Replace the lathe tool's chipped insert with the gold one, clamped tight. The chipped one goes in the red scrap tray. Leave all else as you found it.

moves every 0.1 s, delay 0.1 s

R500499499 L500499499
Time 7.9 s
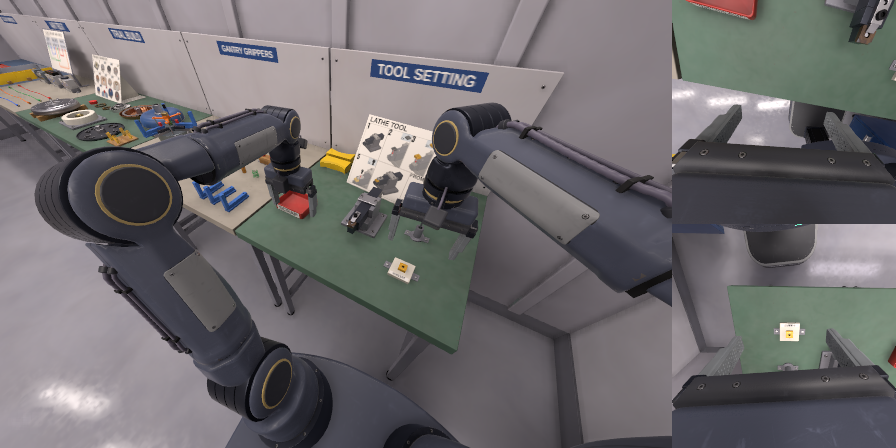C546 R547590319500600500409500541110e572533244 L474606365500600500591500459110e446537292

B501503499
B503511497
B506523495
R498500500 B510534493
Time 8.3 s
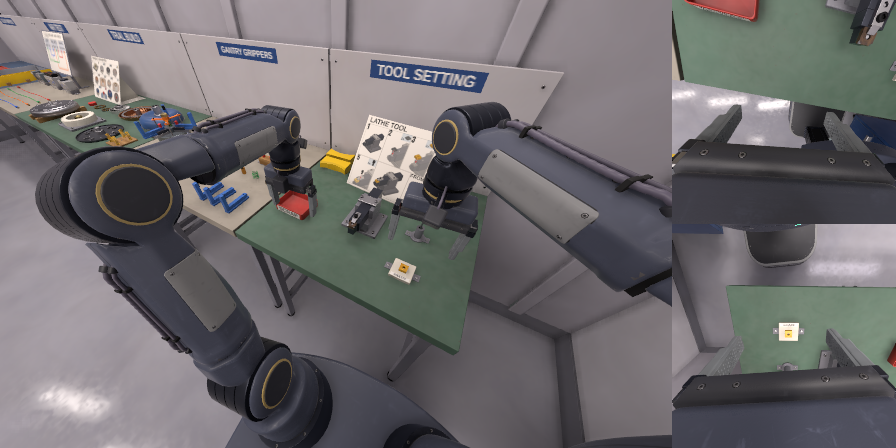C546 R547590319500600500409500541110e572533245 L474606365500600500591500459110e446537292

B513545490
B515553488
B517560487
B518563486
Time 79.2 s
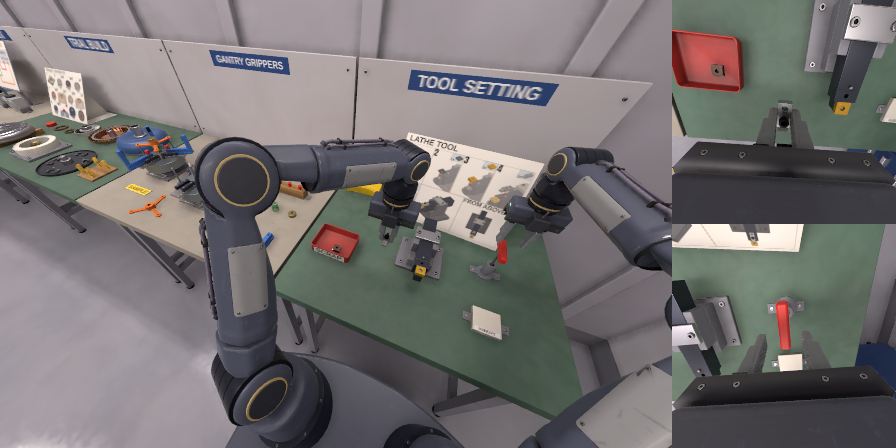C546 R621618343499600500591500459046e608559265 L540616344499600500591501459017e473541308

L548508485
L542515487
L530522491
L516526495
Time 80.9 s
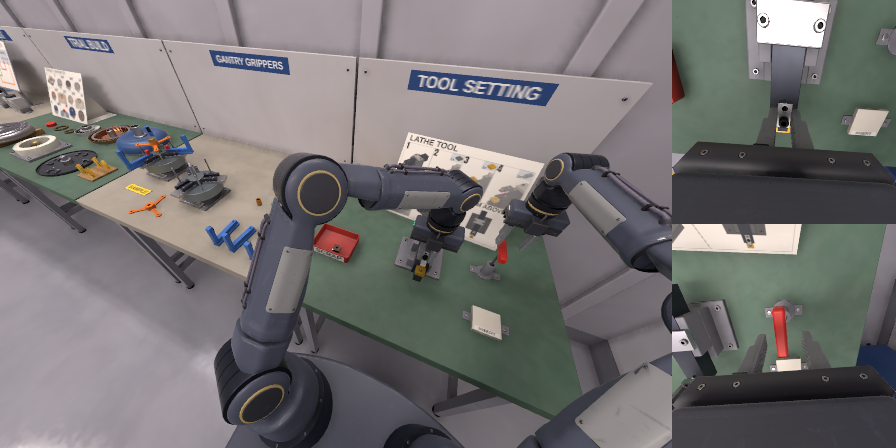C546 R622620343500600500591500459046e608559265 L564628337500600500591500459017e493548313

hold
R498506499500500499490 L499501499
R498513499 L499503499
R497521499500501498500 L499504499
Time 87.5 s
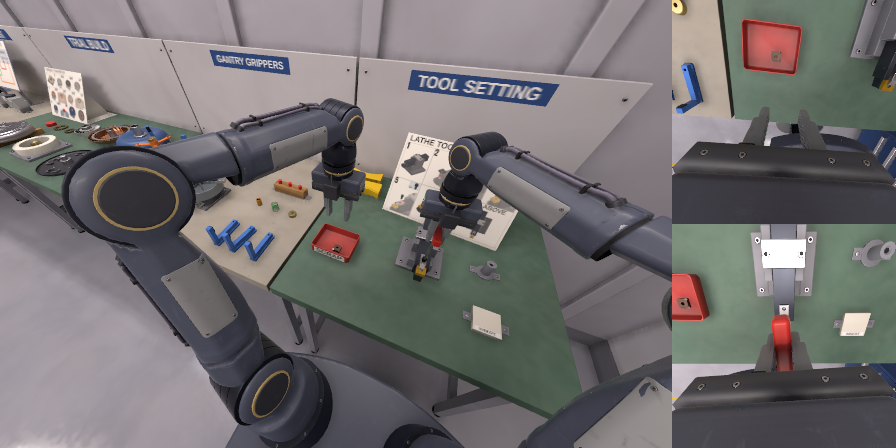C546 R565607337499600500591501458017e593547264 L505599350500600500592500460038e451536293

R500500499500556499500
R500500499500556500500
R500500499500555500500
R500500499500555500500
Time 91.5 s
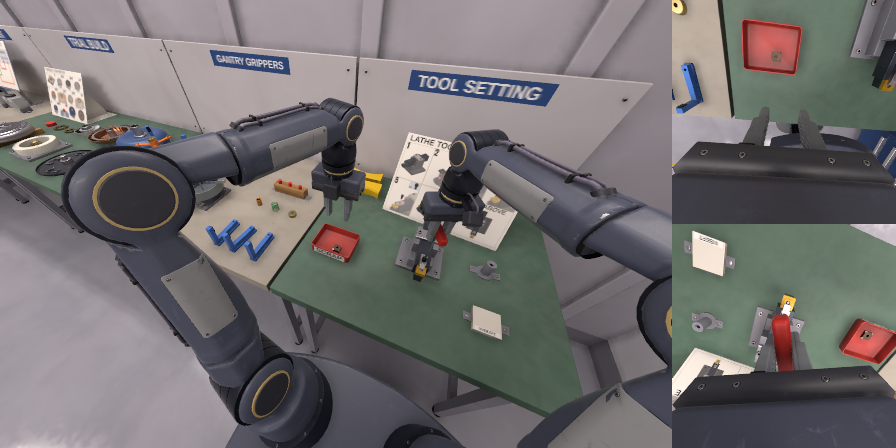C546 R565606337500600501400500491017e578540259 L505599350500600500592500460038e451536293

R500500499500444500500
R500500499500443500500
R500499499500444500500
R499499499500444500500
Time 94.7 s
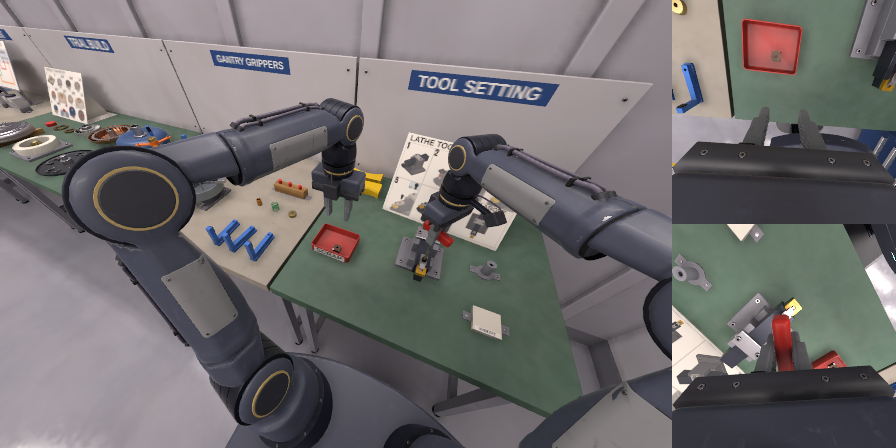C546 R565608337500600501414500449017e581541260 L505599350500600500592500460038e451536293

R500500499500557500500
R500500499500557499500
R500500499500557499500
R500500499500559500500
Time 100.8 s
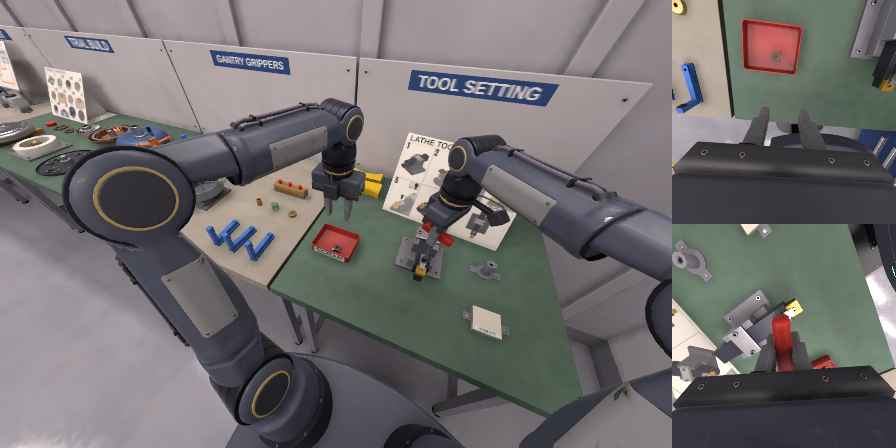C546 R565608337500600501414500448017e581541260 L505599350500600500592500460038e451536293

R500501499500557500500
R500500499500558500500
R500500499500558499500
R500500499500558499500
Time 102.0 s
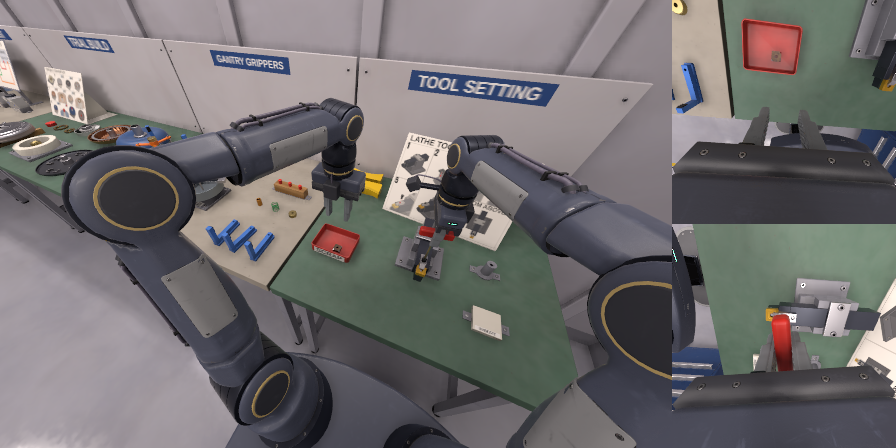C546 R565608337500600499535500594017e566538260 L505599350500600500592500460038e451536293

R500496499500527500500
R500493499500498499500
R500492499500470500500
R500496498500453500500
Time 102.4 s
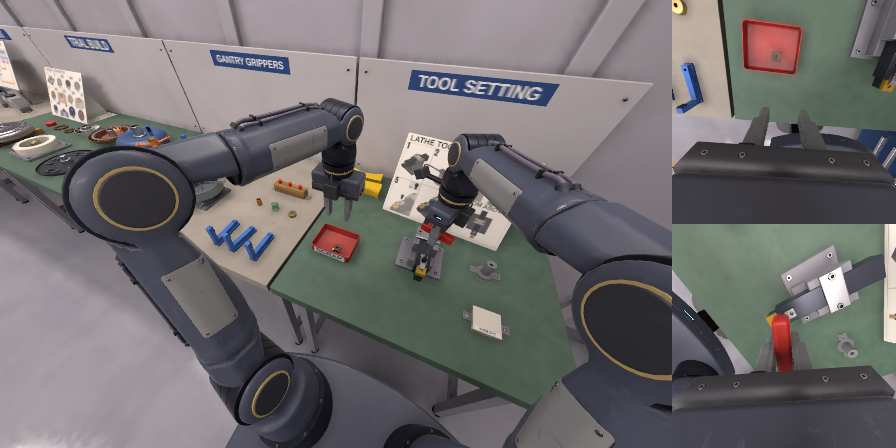C546 R565607337500600499569500572017e563537260 L505599350500600500592500460038e451536293

R501499498500445500500
R500500499500445500500
R500499499500444501500
R500499499500444501500
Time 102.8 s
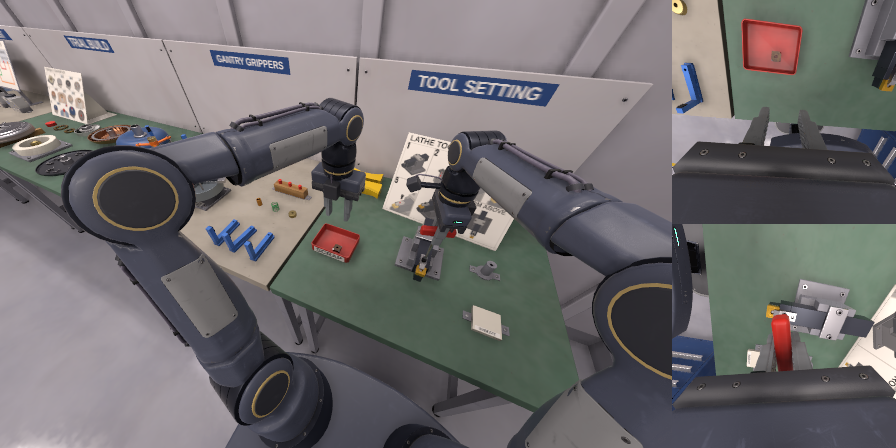C546 R565606337501600499514500599017e568538259 L505599350500600500592500460038e451536293

R500499499500444500500
R500500499500444500500
R500499499500445500500
R500499499500444500500
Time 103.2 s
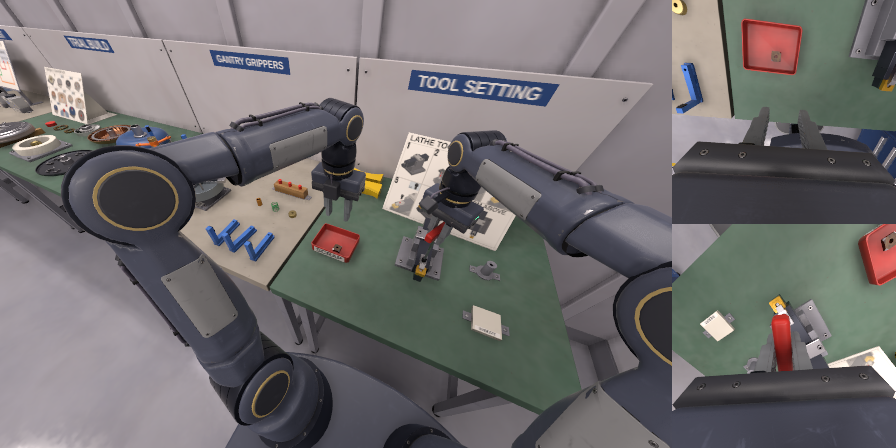C546 R565606337501600500431501573017e573538259 L505599350500600500592500460038e451536293

R500499499500443500500
R500499499500443500500
R500499499500444500500
R500499499500445500500
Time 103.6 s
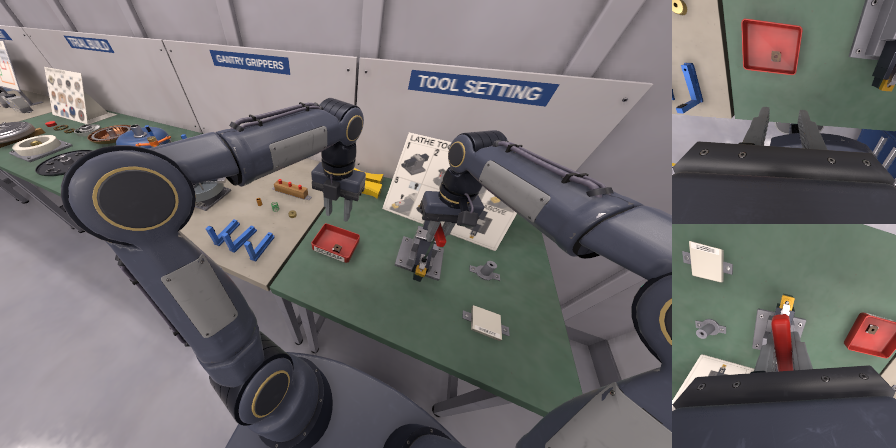C546 R565606337501600501400501500017e578540260 L505599350500600500592500460038e451536293

R500500499500444500500
R499500499500445500500
R500499498500444500500
R500499498500443500500
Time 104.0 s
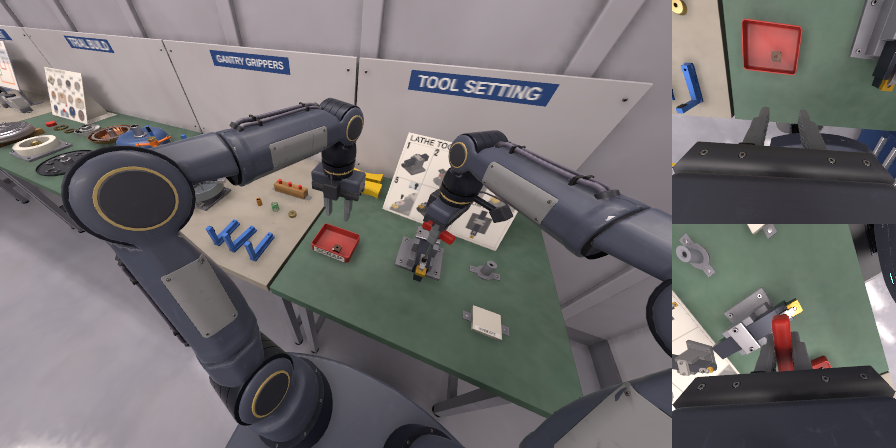C546 R565606337500600501430501428017e582541260 L505599350500600500592500460038e451536293

R500499499500445500500
R499500499500443500500
R500499499500444500500
R500499499500445500500
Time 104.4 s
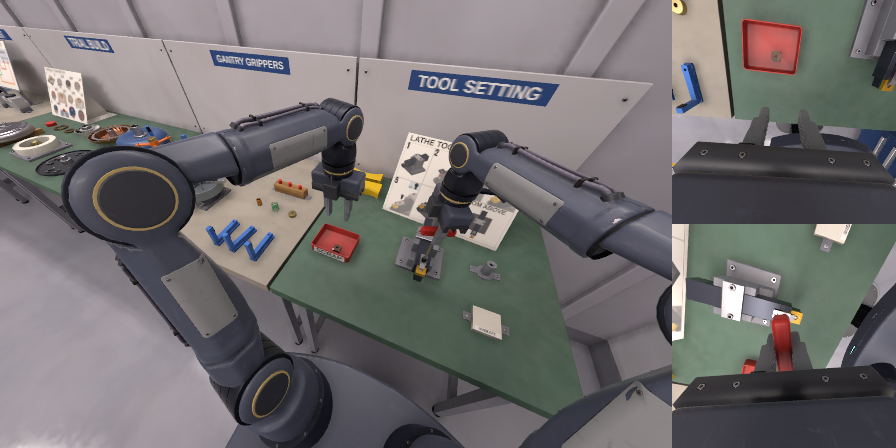C546 R564606337500600500504500400017e586543261 L505599350500600500592500460038e451536293

R500499499500444501500
R500500499500444500500
R500499498500443500500
R500499498500447500500
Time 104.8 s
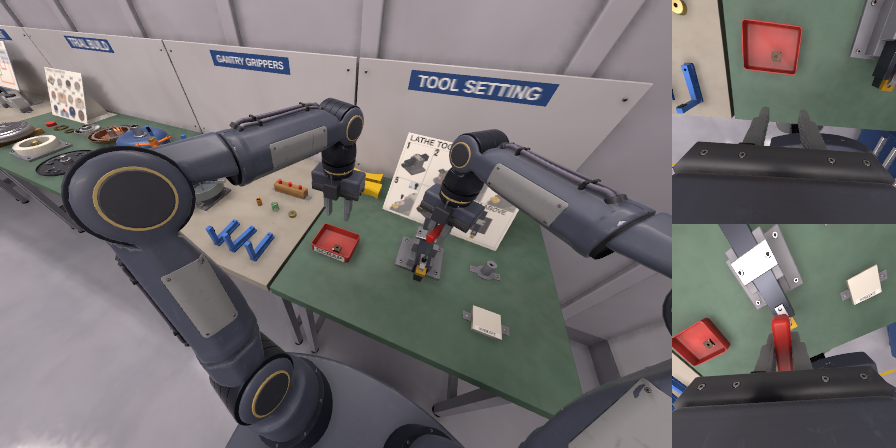C546 R564606337499600500567500426017e590545263 L505599350500600500592500460038e451536293

R500501499500466500500
R500504499500487500500
R500505499
R500504499
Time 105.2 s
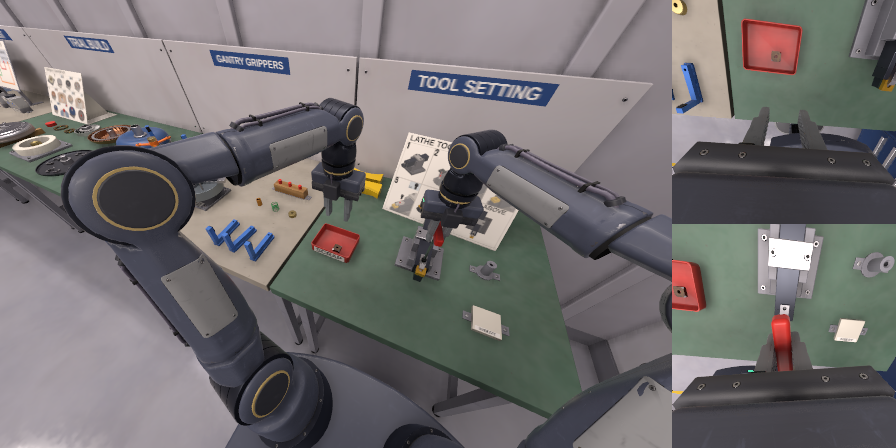C546 R564607337500600499597500477017e592547264 L505599350500600500592500460038e451536293

R500502499500500500500
hold
hold
R500500499500523500500
R500500499500546500500
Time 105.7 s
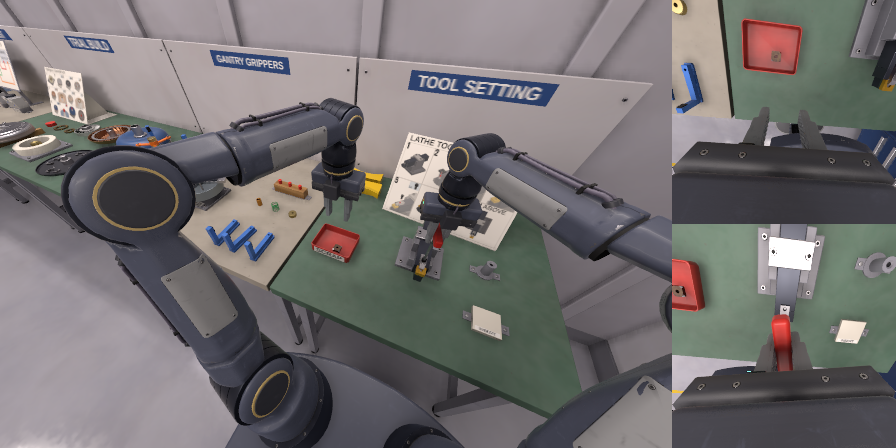C546 R565608337499600499598500478017e593547264 L505599350500600500592500460038e451536293

R500501499500556500500
R500501499500558499500
R500501499500558499500
R500500499500557499500
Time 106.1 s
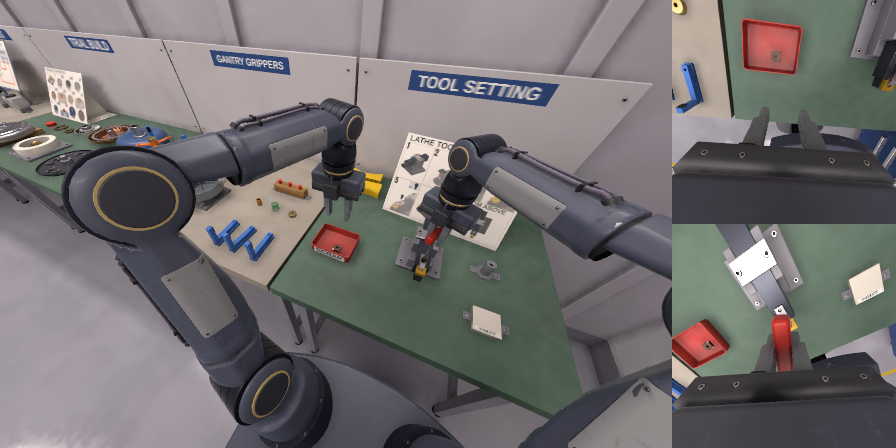C546 R565608337499600500558500419017e589545263 L505599350500600500592500460038e451536293

R500500499500557500500
R500500499500557500500
R500500499500558500500
R500501499500557499500
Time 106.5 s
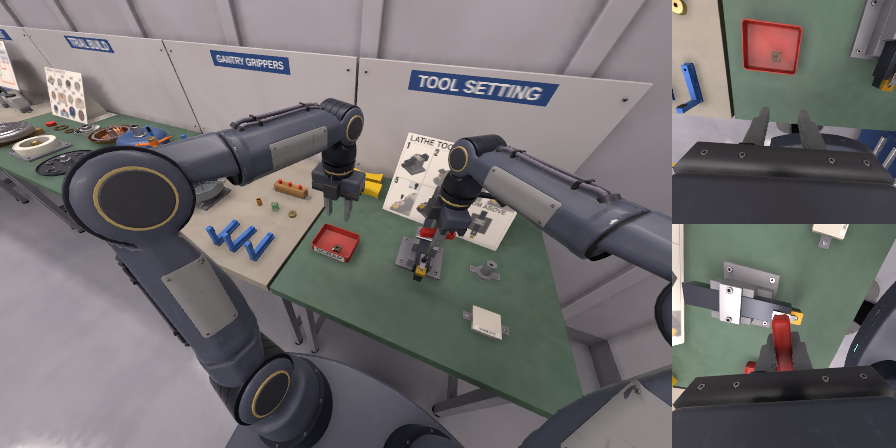C546 R565608337499600500480500402017e585542261 L505599350500600500592500460038e451536293

R500501499500557499500
R500501499500557500500
R500501499500559500500
R500501499500557500500
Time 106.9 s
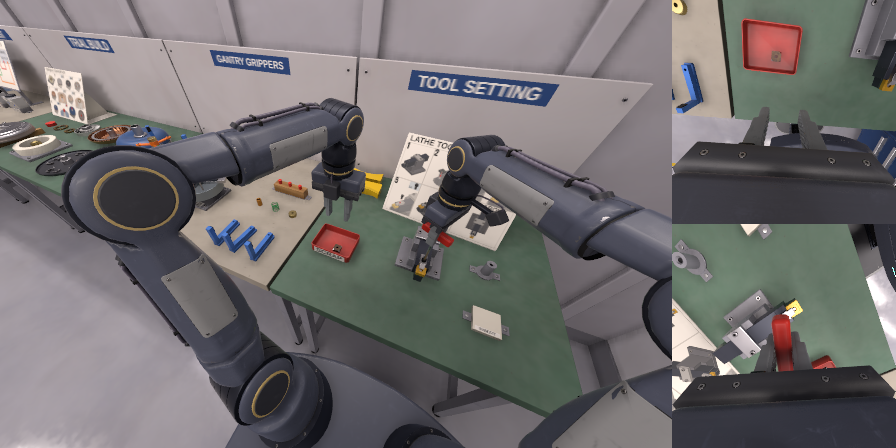C546 R565608337500600500420500440017e580541260 L505599350500600500592500460038e451536293

R500501499500558499500
R500500499500558500500
R500500498500557500500
R500500498501557500500
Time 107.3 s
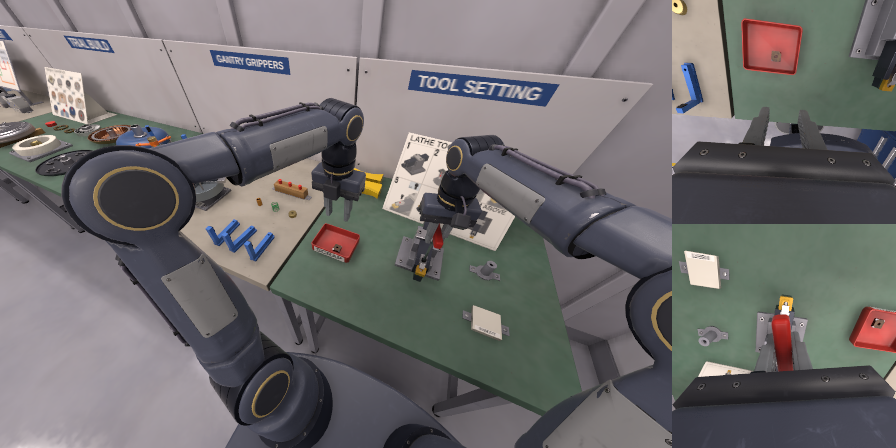C546 R565608337500600500404500528017e576539260 L505599350500600500592500460038e451536293

R500500498500557499500
R500501499500557500500
R500501499500558500500
R500501499500559500500
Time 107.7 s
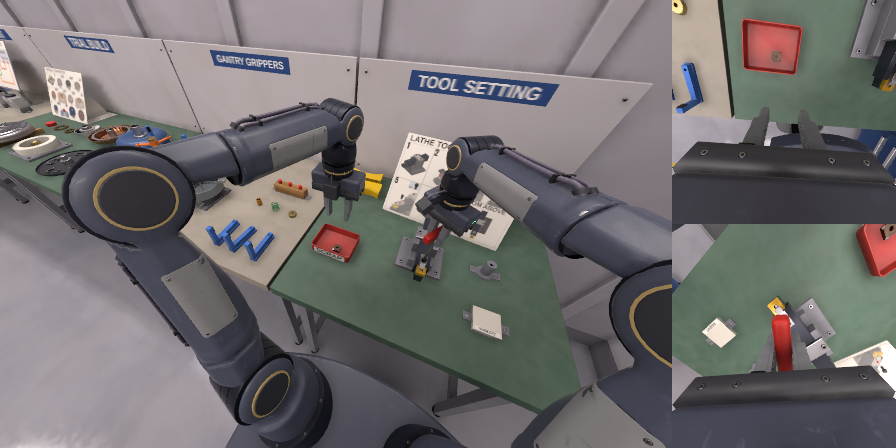C546 R565608337501600500445500584017e571538260 L505599350500600500592500460038e451536293

R500501499500558499500
R500501499500557499500
R500501499500557500500
R500500499500552500500
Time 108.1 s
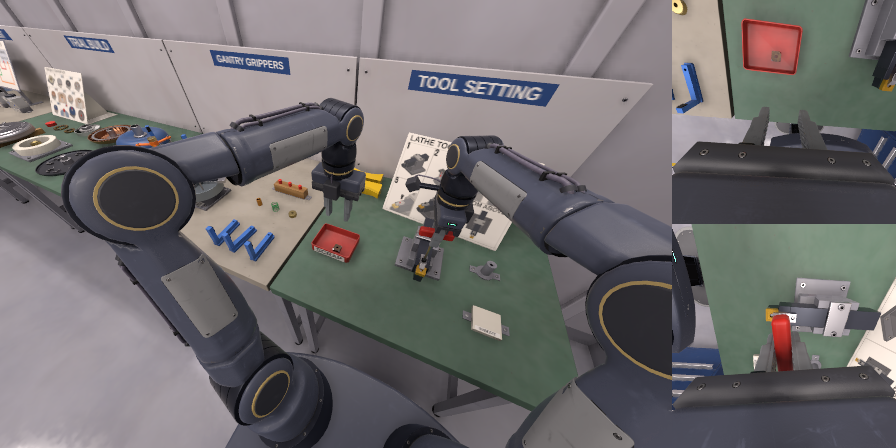C546 R565608337501600499536500593017e566538260 L505599350500600500592500460038e451536293

R500496499500528500500
R500493499500497499500
R500492498500469500500
R500496498500453500500
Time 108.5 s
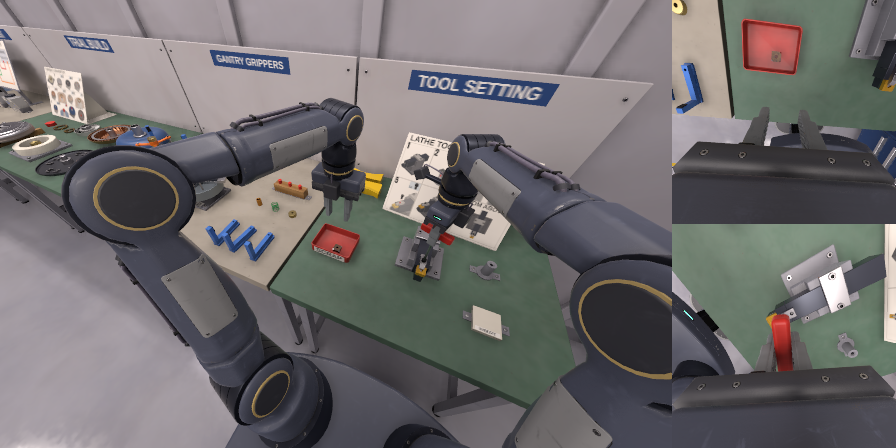C546 R565607337501600499569500572017e563537260 L505599350500600500592500460038e451536293

R501499499500446501500
R500500499500445501500
R500499499500443500500
R500499499500443500500
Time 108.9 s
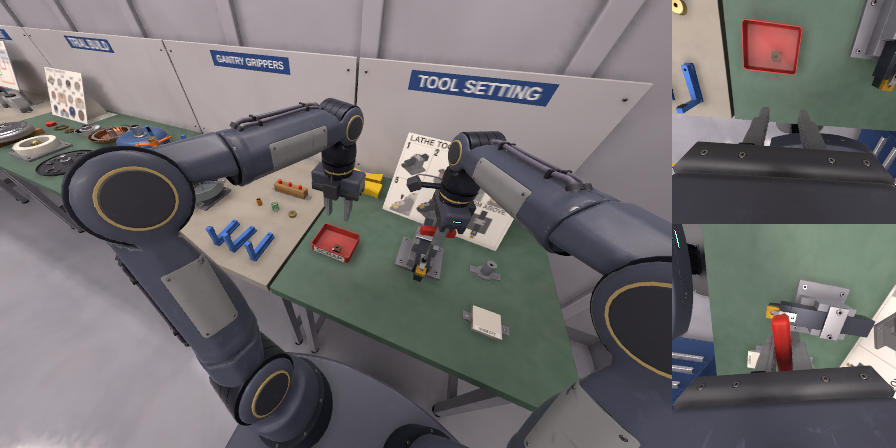C546 R565607337500600499505501600017e568538259 L505599350500600500592500460038e451536293

R500499499500445500500
R500499499500445501500
R500499499500443500500
R500499499500444500500
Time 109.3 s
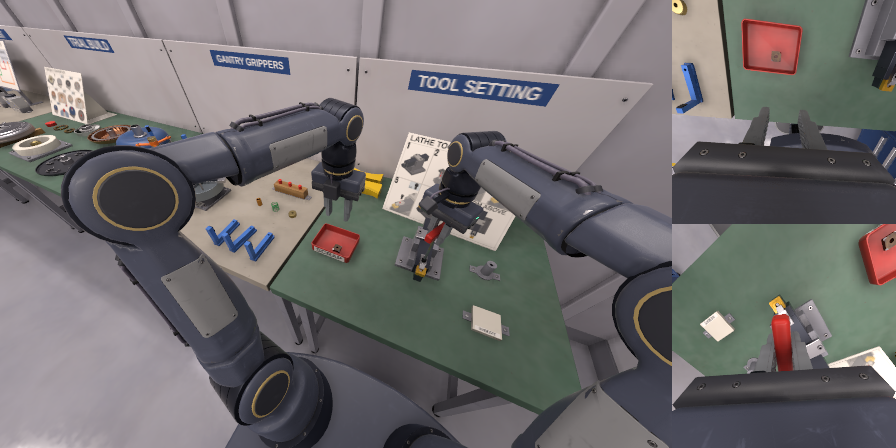C546 R565606337501600500431501572017e573538259 L505599350500600500592500460038e451536293

R500499499500443500500
R500500499500443500500
R500500499500445500500
R500499499500445500500
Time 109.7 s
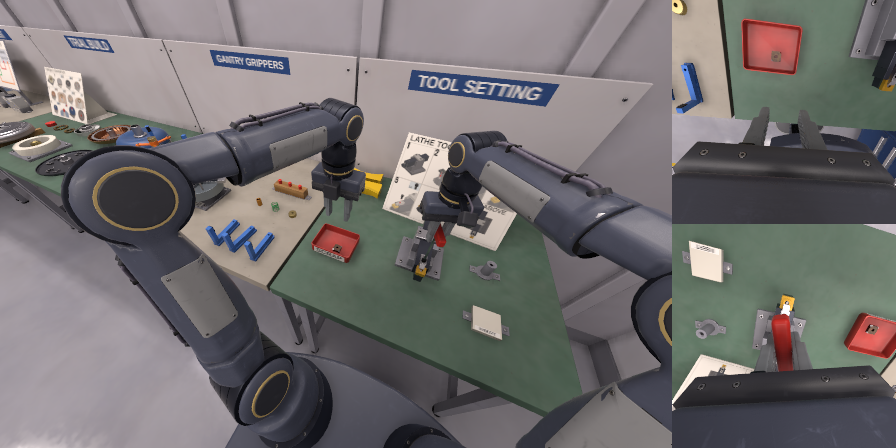C546 R565606337501600501400501500017e577540260 L505599350500600500592500460038e451536293

R500499499500444500500
R500499499500443501500
R500500498500443500500
R500499498500443500500
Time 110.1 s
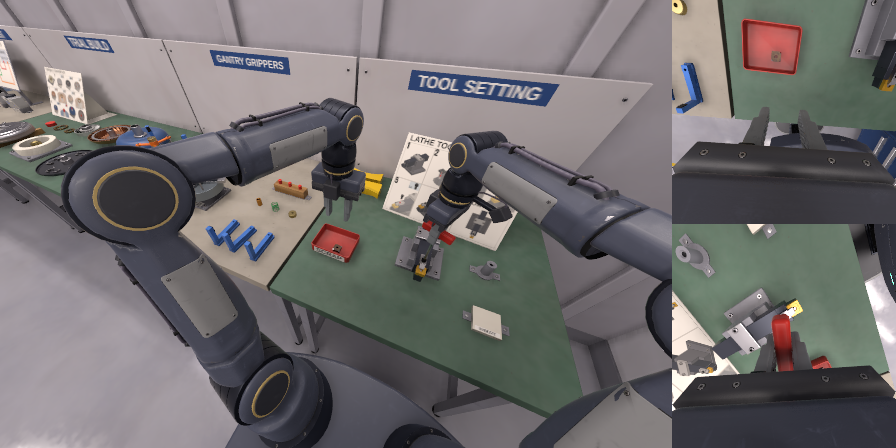C546 R565606337500600501430500428017e582541260 L505599350500600500592500460038e451536293

R499499499500444500500
R500499499500444500500
R500499499500444500500
R500499499500444500500
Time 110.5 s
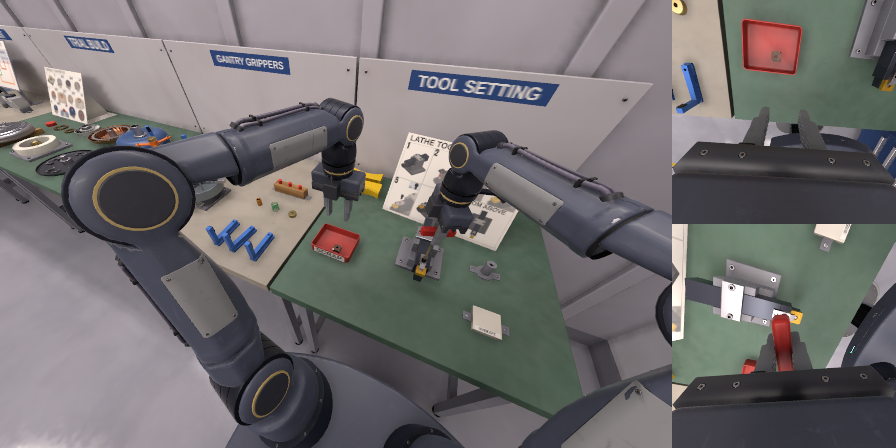C546 R565606337499600500504500400017e586543261 L505599350500600500592500460038e451536293

R500500499500444500500
R500500498500443500500
R499499498500444501500
R500499499500448501500
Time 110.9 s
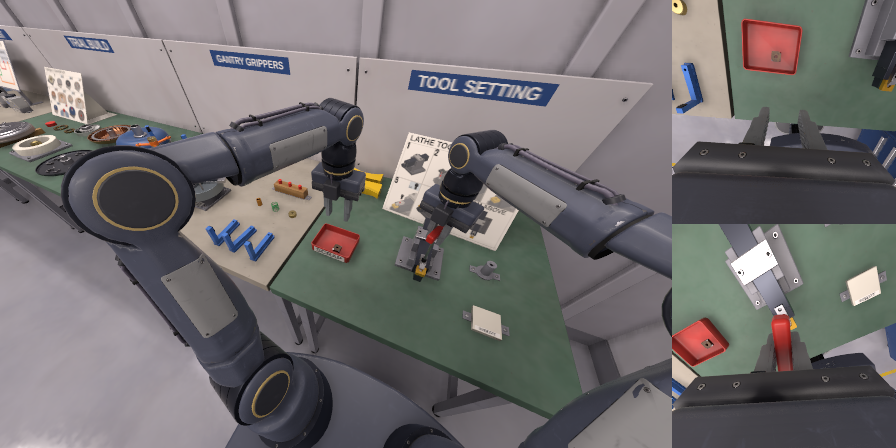C546 R565607337500600499575500434017e590545263 L505599350500600500592500460038e451536293

R500501499500466500500
R500504499500487500500
R500505499
R500504499500500500500
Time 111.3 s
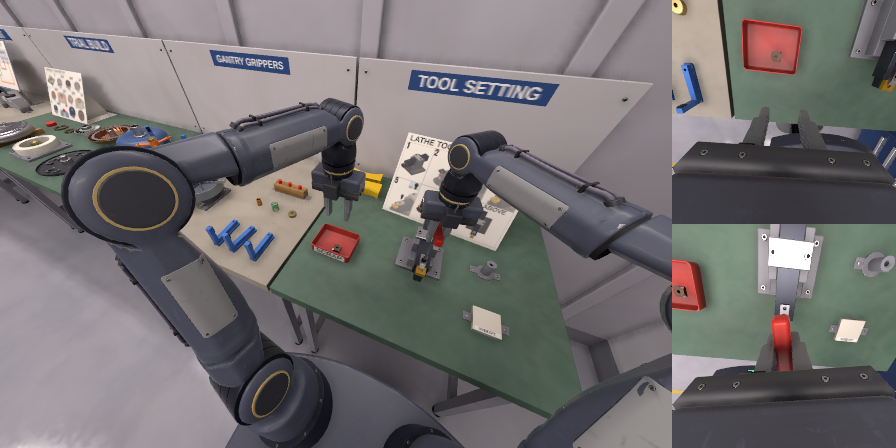C546 R564607337499600499598500478017e592547264 L505599350500600500592500460038e451536293

R500502499
hold
hold
R500501499500523500500
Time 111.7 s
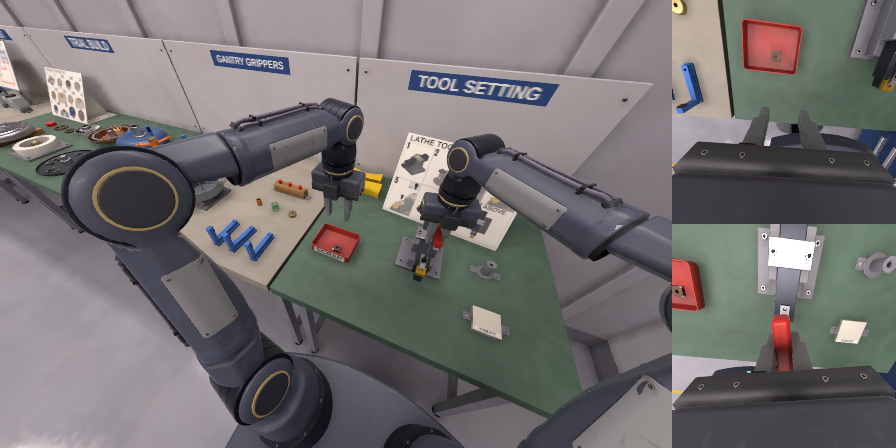C546 R565608337499600499598500478017e593547264 L505599350500600500592500460038e451536293

R500501499500546500500
R500501499500557499500
R500501499500558499500
R500501499500559500500
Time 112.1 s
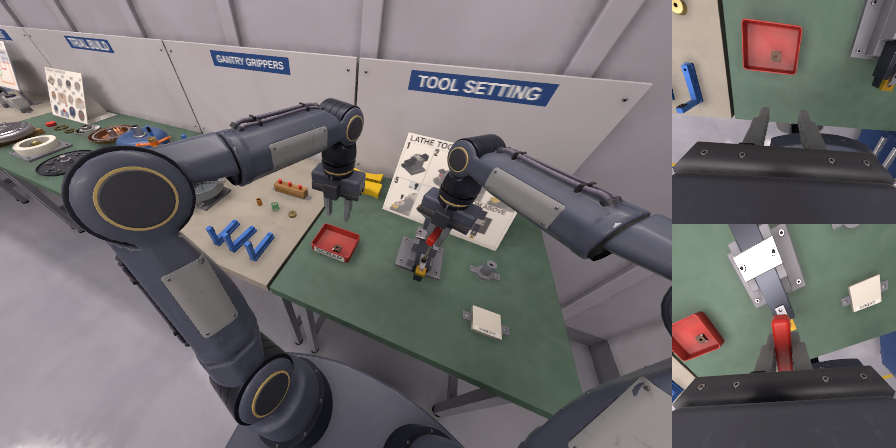C546 R564608337499600499567500426017e590545263 L505599350500600500592500460038e451536293

R500501499500560500500
R500501499500559499500
R500501499500558499500
R500501499500558500500
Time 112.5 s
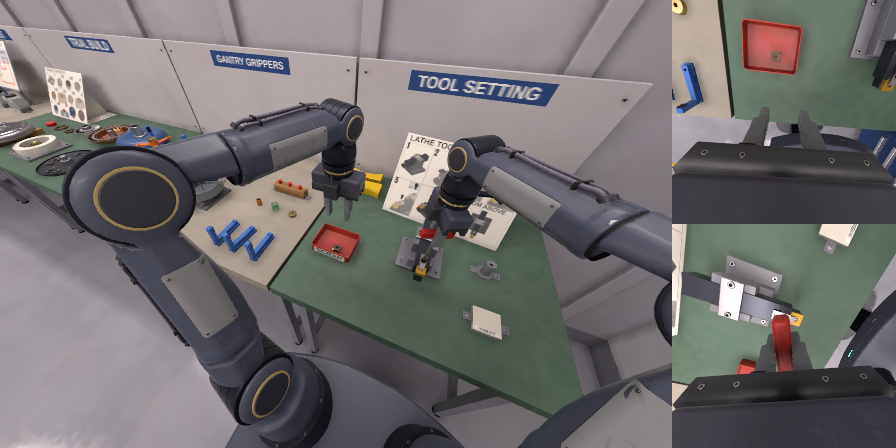C546 R564608337499600500489500401017e586543262 L505599350500600500592500460038e451536293

R500501499500559500500
R500501499500560500500
R500501499500559499500
R500501499500559499500
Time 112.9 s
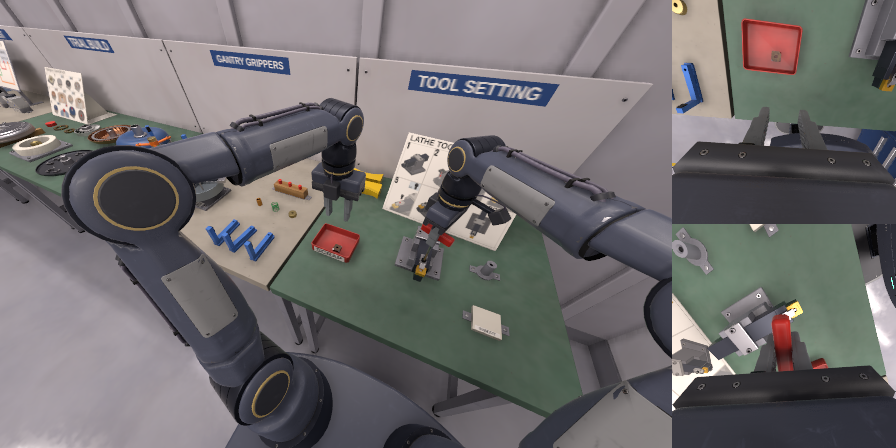C546 R565608337500600501419500441017e581541261 L505599350500600500592500460038e451536293

R500501499500559500500
R501501498501559500500
R500501498501557500500
R500501499500549500500
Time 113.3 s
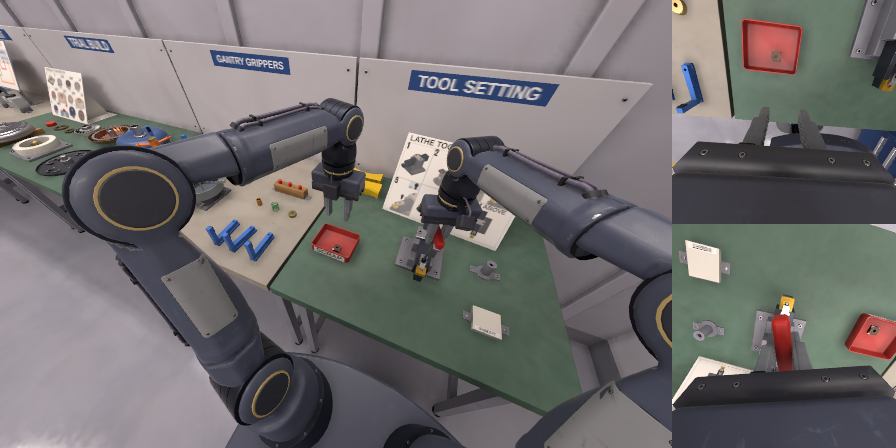C546 R565608337500600501402500520017e577539260 L505599350500600500592500460038e451536293

R500501499499539500500
R500501499500533500500
R500500498500532500500
R500500499500532500500
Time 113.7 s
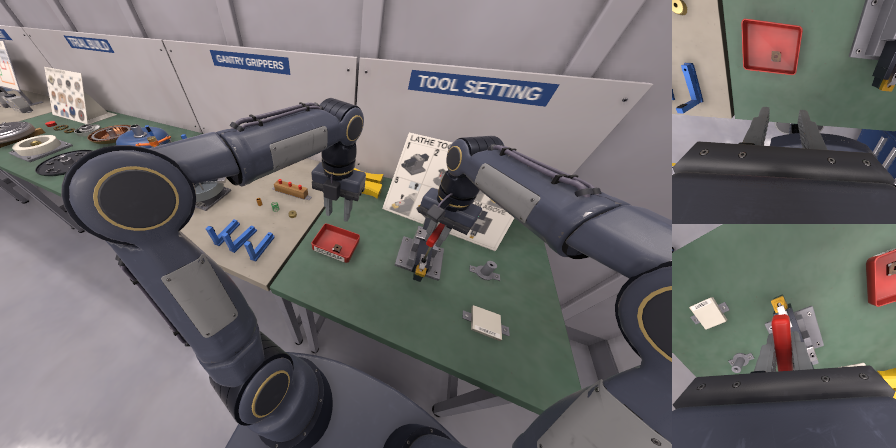C546 R565609337501600500427500569017e574539260 L505599350500600500592500460038e451536293

R500500499500532500500
R500501499500531499500
R500501498500531499500
R500501499500532500500
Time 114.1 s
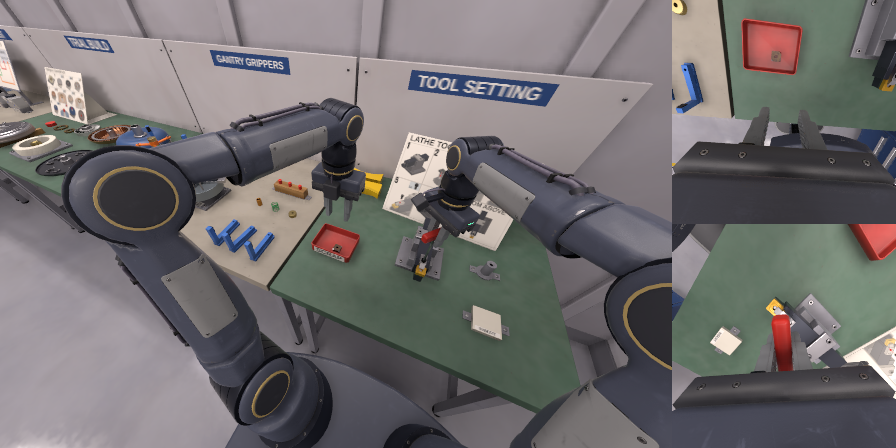C546 R565609337501600500464500593017e571538260 L505599350500600500592500460038e451536293

R500501499500532500500
R500501499500533500500
R500501499500532499500
R500501499500524500500
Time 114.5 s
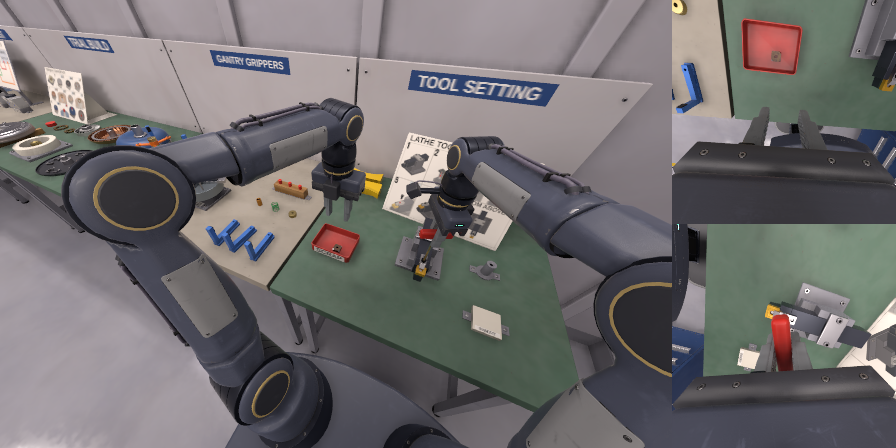C546 R565609337500600500507500600017e568538260 L505599350500600500592500460038e451536293

R500500499500517500500
R500500499500514500500
R500500499499513500500
R500500499499513500500
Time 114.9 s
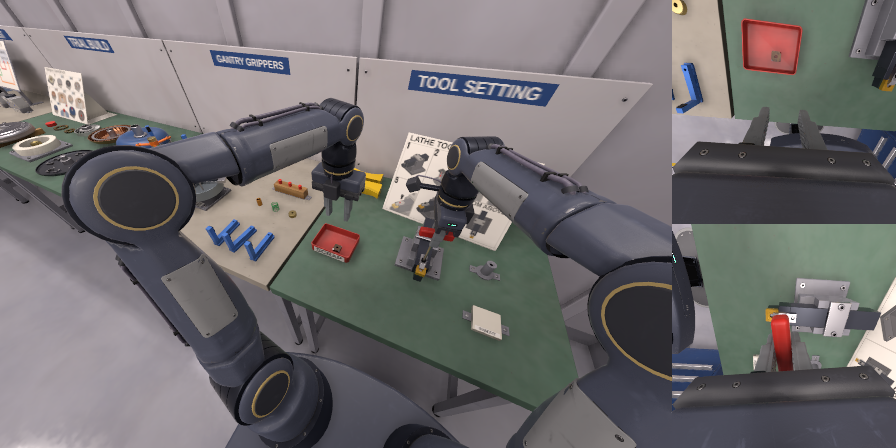C546 R565608337500600500528500596018e567537259 L505599350500600500592500460038e451536293

R500500499500513500500
R500500499500514499500
R500499499500497500500
hold
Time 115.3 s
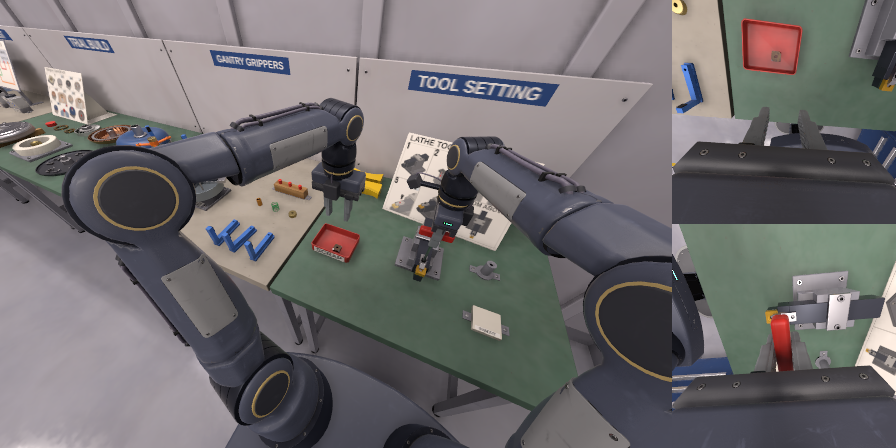C546 R565609337501600500540500591018e566537260 L505599350500600500592500460038e451536293

hold
hold
hold
R500499499500487500500
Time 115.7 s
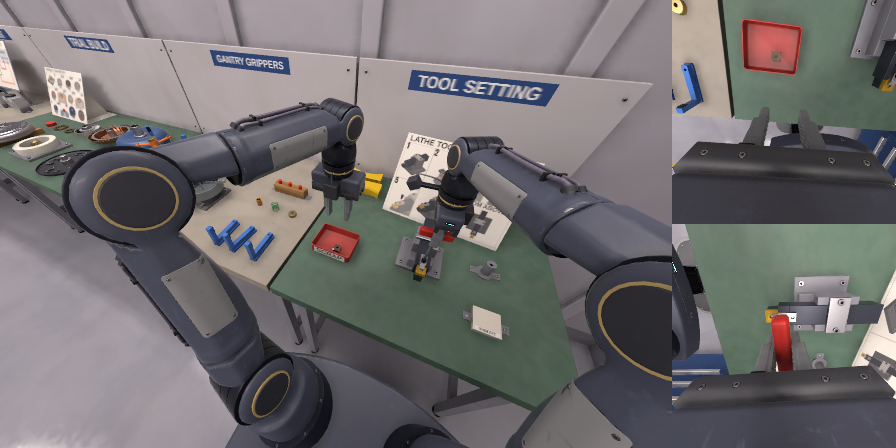C546 R565608337500600500534500594017e566537259 L505599350500600500592500460038e451536293

R500497499500477500500
R501489499500482500500
R504482499
R517483500500501500500
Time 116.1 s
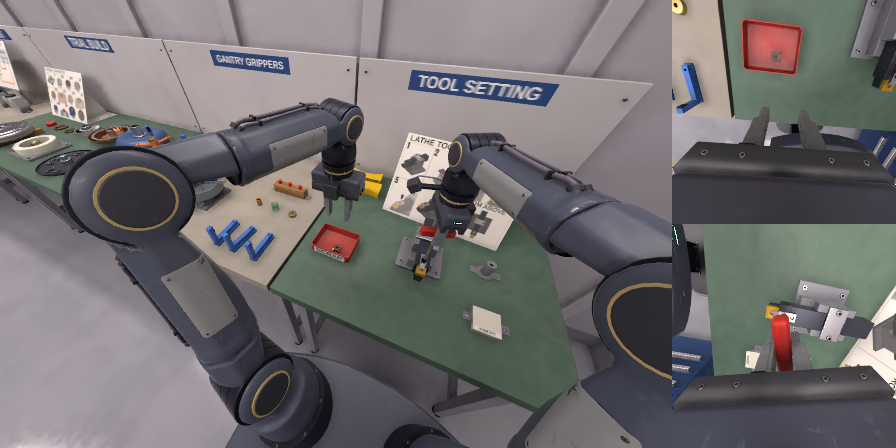C546 R565606337501600500512500599017e568538259 L505599350500600500592500460038e451536293

R532490502499505500500
R545496504500507500500
R551499504500508500500
R553499504500508500500
